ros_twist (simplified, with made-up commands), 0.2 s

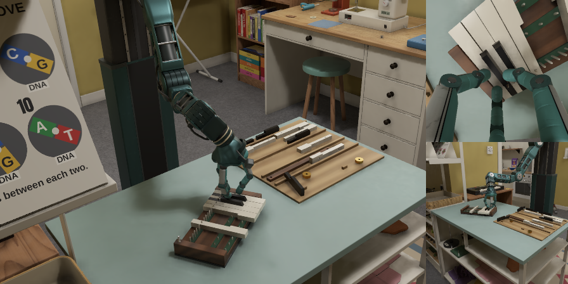R 565 -87 60, 4 -4 -100, -55 -83 1, 23, tips 0 -20 152, 17 10 152, -18 10 152. Base. Camera 1498 -779 836, -73 50 -47, 59 80 -6

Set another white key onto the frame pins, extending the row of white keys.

twist: {linear: {x: -0.001, y: 0.000, z: 0.015}, angular: {x: 0.00, y: 0.00, z: 0.00}}
gripper: {position: 0.024}
thumb: {thumb_x: 0.000, thumb_y: 0.000, thumb_z: 0.000}
index: {index_x: 0.000, index_y: 0.000, index_z: 0.000}
middle: {middle_x: 0.006, middle_y: -0.003, middle_z: -0.002}
cmd_vel: {linear: {x: 0.000, y: 0.000}, angular: {z: 0.00}}
